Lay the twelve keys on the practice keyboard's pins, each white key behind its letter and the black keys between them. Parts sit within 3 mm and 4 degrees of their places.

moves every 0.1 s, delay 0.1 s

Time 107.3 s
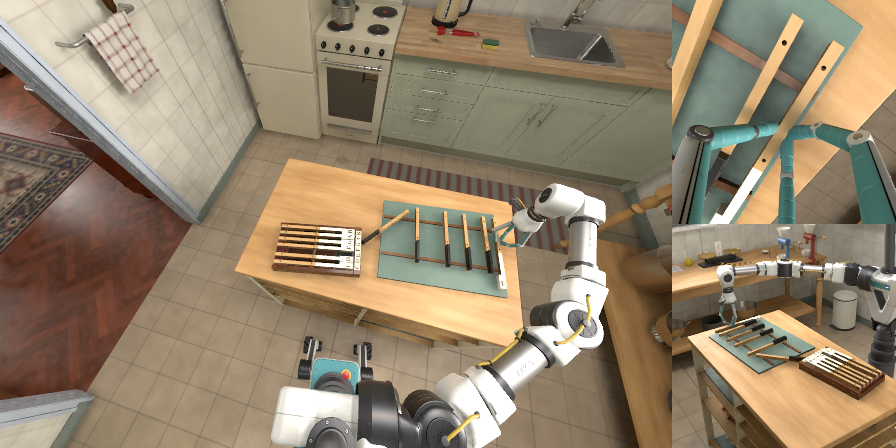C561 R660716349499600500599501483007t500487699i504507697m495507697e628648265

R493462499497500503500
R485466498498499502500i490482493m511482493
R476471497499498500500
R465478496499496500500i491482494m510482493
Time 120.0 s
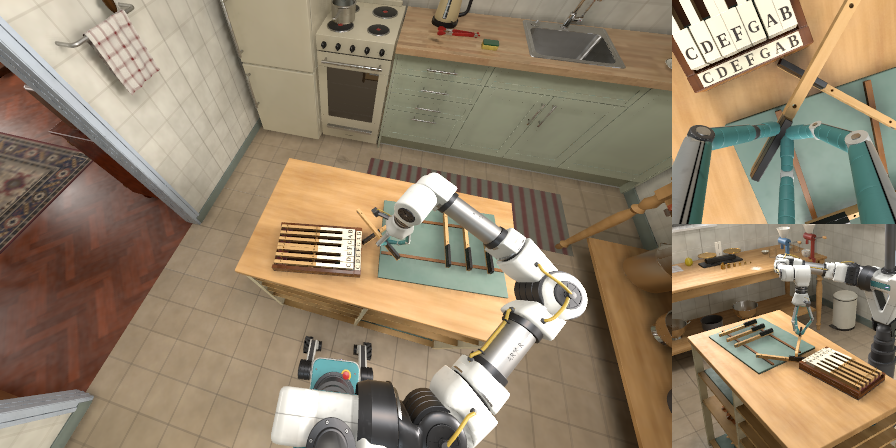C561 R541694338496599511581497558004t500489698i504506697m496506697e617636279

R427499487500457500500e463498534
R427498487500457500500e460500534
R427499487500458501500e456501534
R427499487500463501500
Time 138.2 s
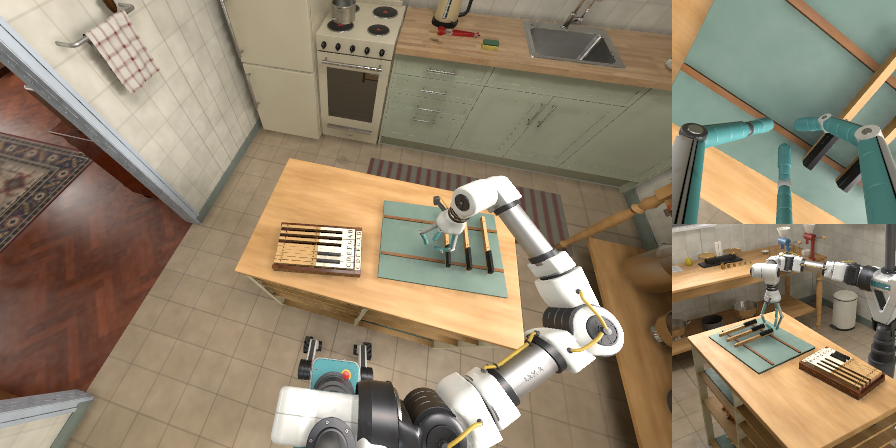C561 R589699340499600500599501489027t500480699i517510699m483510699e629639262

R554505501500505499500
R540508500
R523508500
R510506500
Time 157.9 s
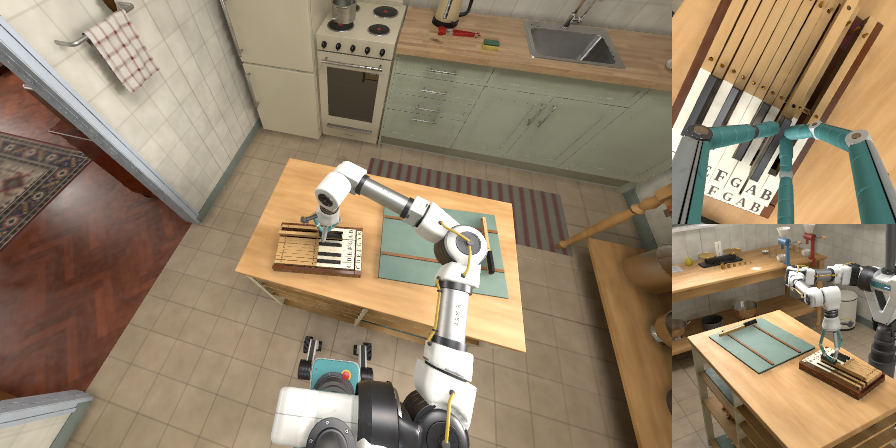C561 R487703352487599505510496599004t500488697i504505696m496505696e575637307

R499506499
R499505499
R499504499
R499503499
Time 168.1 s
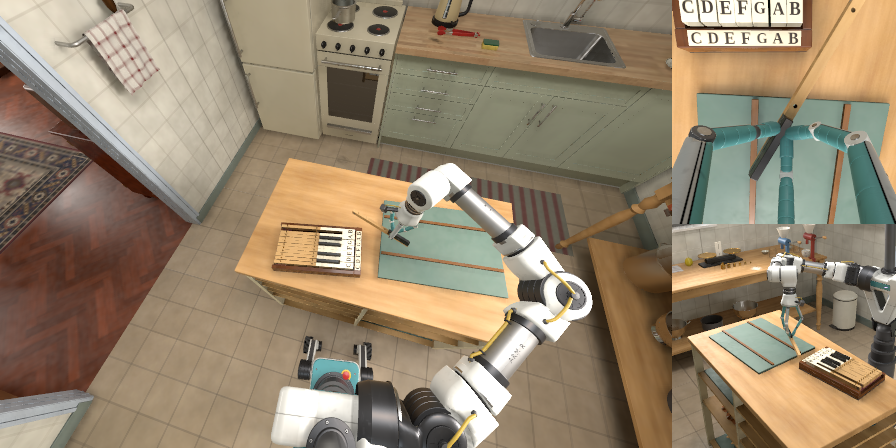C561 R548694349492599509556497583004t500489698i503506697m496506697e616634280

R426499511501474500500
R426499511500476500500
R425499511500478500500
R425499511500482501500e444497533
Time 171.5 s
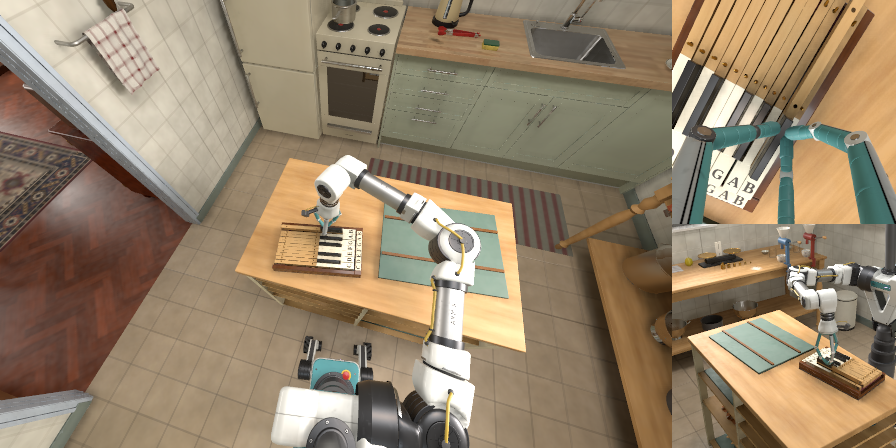C561 R487704358489599504508497600004t500489698i503506697m496506697e571636308

R499504499
R499503499
R499503500
R499503499
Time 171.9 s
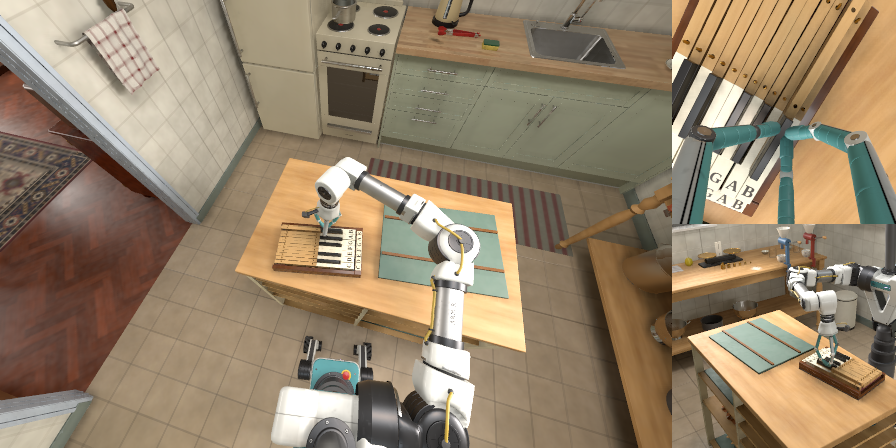C561 R487706358489599504508497600004t500489698i503506697m496506697e571638308

R499504499
R499505498
R499505499
R499505499
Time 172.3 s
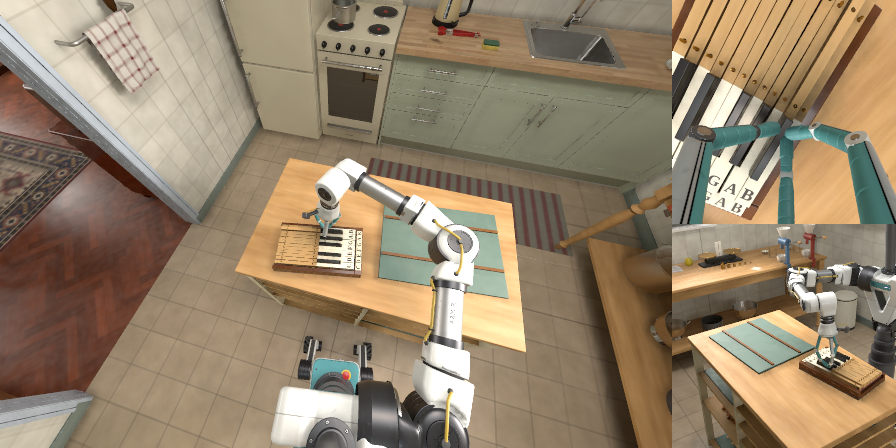C561 R487707358489599504508496600004t500489698i503506697m496506697e571638309

R499505499
hold
hold
hold
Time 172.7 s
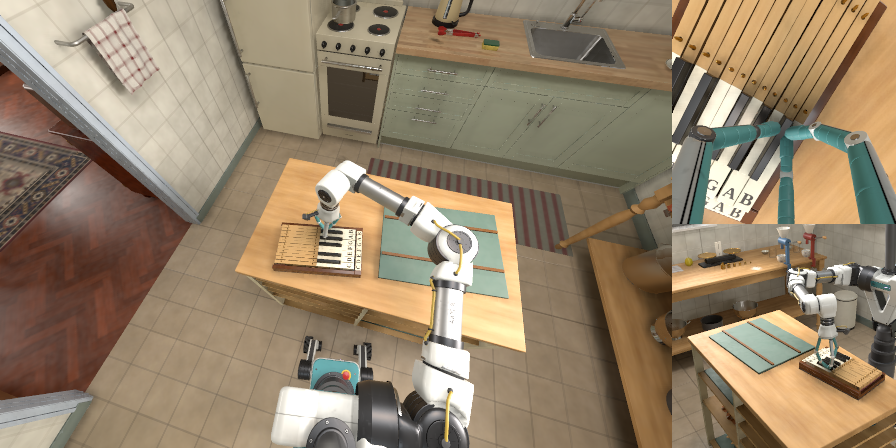C561 R487709358489599504508497600004t500489698i503506697m496506697e572639309

hold
R499500499t500513495i487490494m513491494
Rt500499500i500500501m500500501
Ri501500500m499500500
R499498499t500499500i501501500m499501500
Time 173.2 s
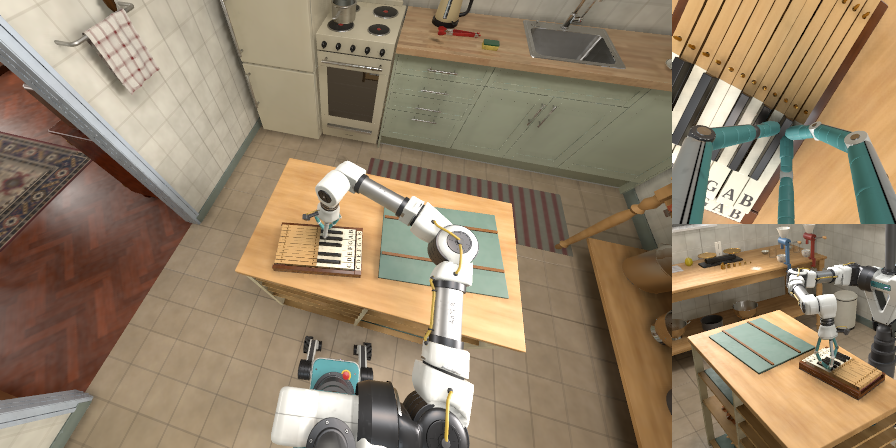C561 R487710358489599504508496600007t500487699i504507698m494507698e572640309

R499497499t500499500i501501499m499501499
R499494499t500498500i502501500m498501500
R499487499t500497500i503501500m498501500
R499477499i503501500m498501500
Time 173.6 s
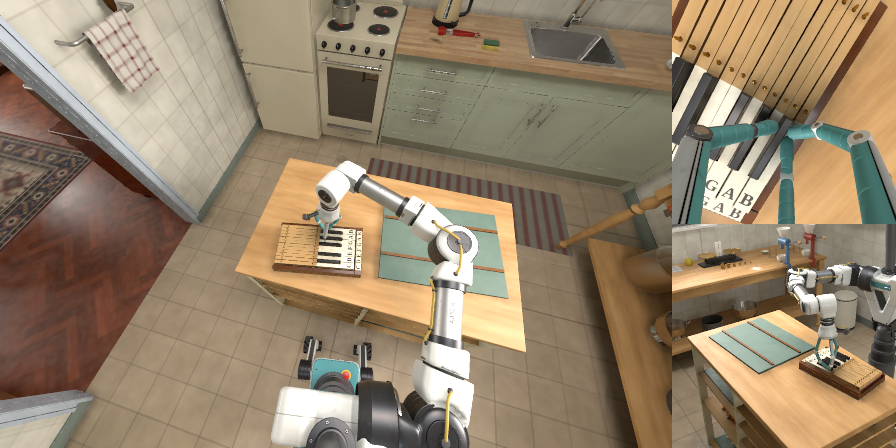C561 R487709358489599504508497600011t500486699i506508698m493508697e572639309

R497465498t500492500i511504501m491503501
R494457496t500497500i507501501m493501501
R489453492t500493500i511503501m490503501
R484454488t500490501i511505501m488505502
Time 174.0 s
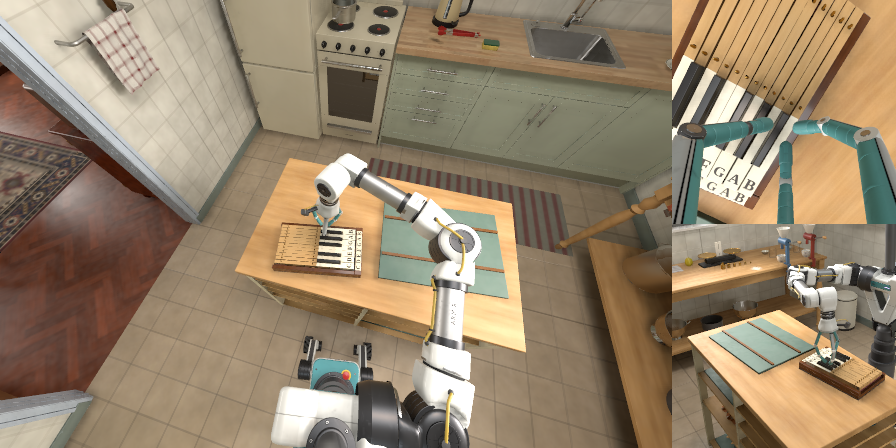C561 R487700358488599504508496600026t500479699i515511699m486510698e571635308

R477454483t500484501i515507501m485508501
R471455479t500483500i516508500m484509500e479473497
R468456476t500483500i516508500m484509500e477475497
R468459476t500483500i516509500m485509500e475475497
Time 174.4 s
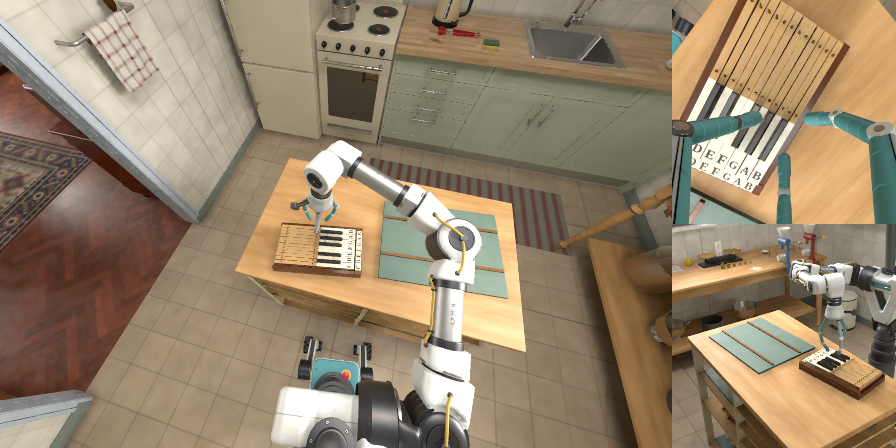C561 R481685354489599504508496600060t500462700i530518700m469518699e566627307

R473467479t500483500i515509500m485508500
R479476485t500483500i515509500m485508500
R488486490t500484500i515509500m485508500
R494494495t500484500i515509500m485509500
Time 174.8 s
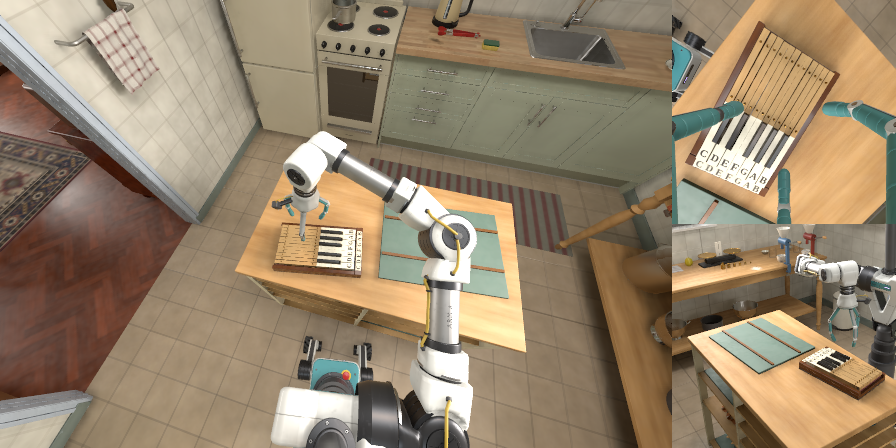C561 R472673347489599504508496600105t500440700i550529700m450529700e559619306

Rt500484500i515509500m485509500
Rt500483500i515508500m485509500
Rt500483500i515508500m485508500
Rt500486500i513507500m487508500
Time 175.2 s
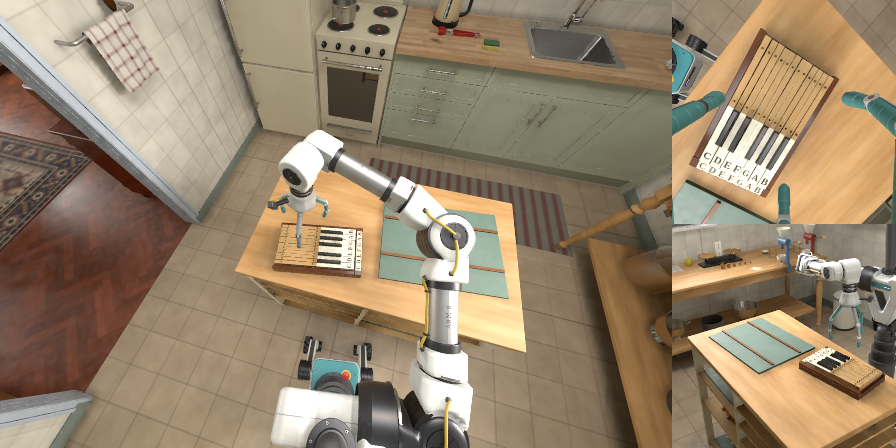C561 R471672346489599504508497600151t500417700i571541700m430541700e558619306

hold
Ri503502500m497502500
hold
hold
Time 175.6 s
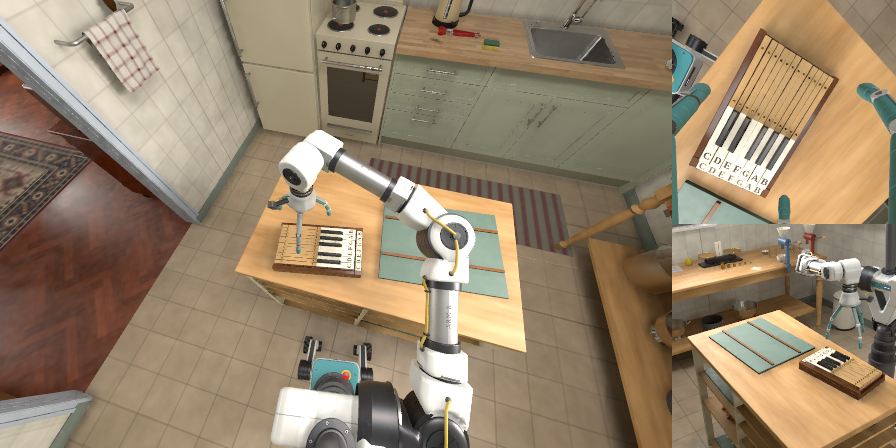C561 R471672346489599504508497600175t500403700i584548700m417549700e558619306

hold
hold
hold
hold
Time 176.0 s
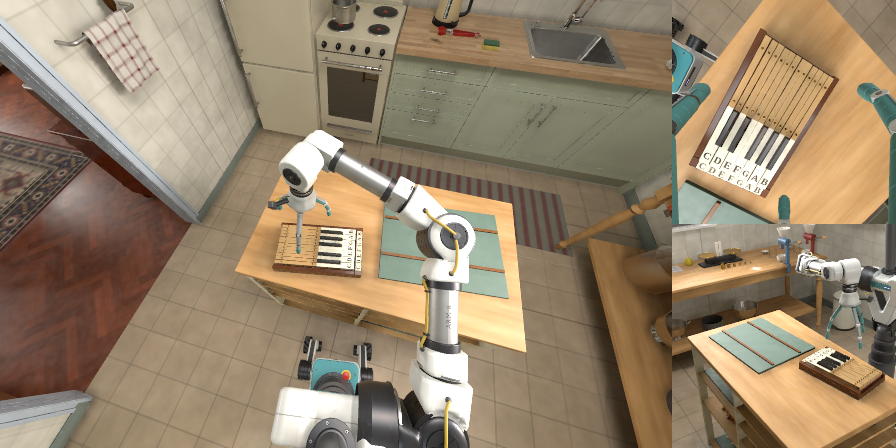C561 R471672346489599504508497600175t500403700i584548700m417548700e558619306

hold
hold
hold
hold
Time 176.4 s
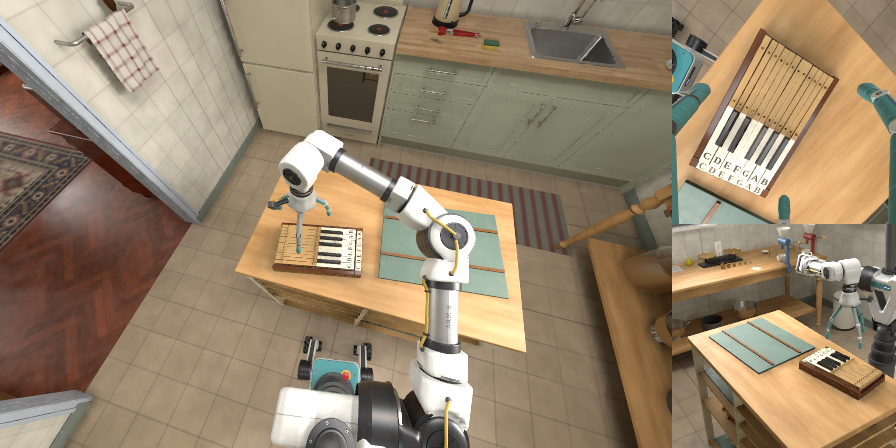C561 R471672346489599504508497600175t500403700i584548700m417548700e558619306

done
